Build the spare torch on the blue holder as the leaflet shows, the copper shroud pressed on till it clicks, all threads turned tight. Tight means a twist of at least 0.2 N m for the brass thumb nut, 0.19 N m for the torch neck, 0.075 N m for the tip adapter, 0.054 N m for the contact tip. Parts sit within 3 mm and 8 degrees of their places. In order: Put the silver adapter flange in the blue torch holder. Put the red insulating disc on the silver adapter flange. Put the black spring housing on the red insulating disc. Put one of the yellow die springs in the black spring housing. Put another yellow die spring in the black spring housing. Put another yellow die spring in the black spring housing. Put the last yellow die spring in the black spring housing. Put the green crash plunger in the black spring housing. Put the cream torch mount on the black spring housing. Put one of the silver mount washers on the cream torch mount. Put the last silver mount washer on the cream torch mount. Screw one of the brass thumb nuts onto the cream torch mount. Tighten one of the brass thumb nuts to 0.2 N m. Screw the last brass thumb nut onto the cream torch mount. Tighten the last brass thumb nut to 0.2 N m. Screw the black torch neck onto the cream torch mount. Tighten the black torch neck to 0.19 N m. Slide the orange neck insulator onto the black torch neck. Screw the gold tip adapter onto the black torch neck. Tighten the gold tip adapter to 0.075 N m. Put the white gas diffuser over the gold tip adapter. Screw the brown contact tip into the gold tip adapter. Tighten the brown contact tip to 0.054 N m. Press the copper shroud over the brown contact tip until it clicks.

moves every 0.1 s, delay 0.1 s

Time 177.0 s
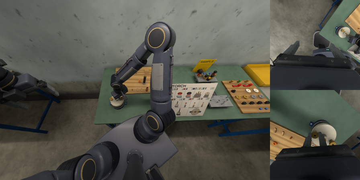C559 R469664327500600500415500448024e519545330 L394591289500600500585500553110e415531213 E468559

R500500499500558500500
R500500499500558501500
R500500499500559500500
R500500499500560500500
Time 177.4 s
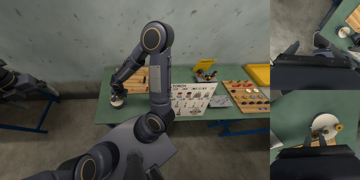C559 R469664327500600500405500531024e515542324 L394591289500600500585500553110e415531213 E468559

R500500499500559500500
R500500499500559500500
R500500499500560500500e485494483
R500500499500560500500
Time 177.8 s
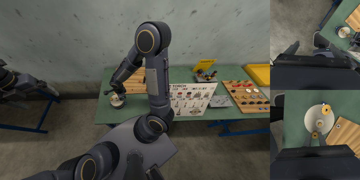C559 R469664327500600500463500593024e510539318 L394591289500600500585500553110e415531213 E468559

R500500499500559500500
R500500499500558500500
R500500499500559500500
R501500499500559500500
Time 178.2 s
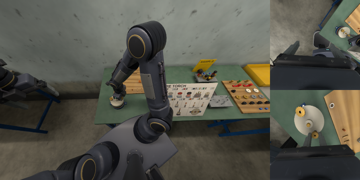C559 R469664327500600500547500588024e504537311 L394591289500600500585500553110e415531213 E468559

R501500499500559500500
R501500499500558500500
R501501499500560500500
R501501499500559500500
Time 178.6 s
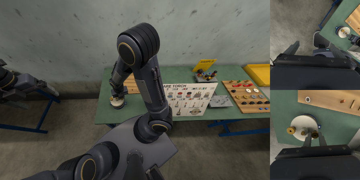C559 R469664327500600500598500522024e498536304 L394591289500600500585500553110e415531213 E468559

R501501499500560500500
R501501499500558500500
R501501499500560500500
R501501499500560500500
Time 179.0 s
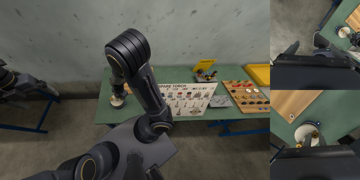C559 R469664327500600500586500448024e491537297 L394591289500600500585500553110e415531213 E468559

R501501499500560499500
R501501499500558499500
R501501499500559500500
R501501499500559500500
